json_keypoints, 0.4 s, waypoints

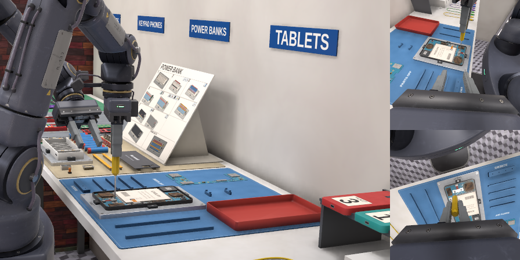R 330 5 988, 0 0 -100, 17 99 0, 15. L 316 186 972, 15 -76 -63, -98 -19 0, 40. Base. Camera -86 -1355 1301, 40 90 -18, 92 -40 4
{"right": {"points": [330.5, 5.0, 1108.5, 327.5, -12.1, 988.5, 333.3, 22.3, 988.5]}, "left": {"points": [298.5, 277.8, 1047.3, 287.1, 180.7, 971.6, 345.6, 192.0, 971.8]}, "base": [0.0, 0.0, 0.000]}

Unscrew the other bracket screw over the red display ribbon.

{"right": {"points": [328.9, 4.7, 1106.0, 323.5, -3.9, 986.1, 335.0, 12.5, 986.0]}, "left": {"points": [298.5, 277.6, 1047.4, 287.1, 180.6, 971.6, 345.6, 191.8, 971.9]}, "base": [-0.1, 0.1, 0.000]}
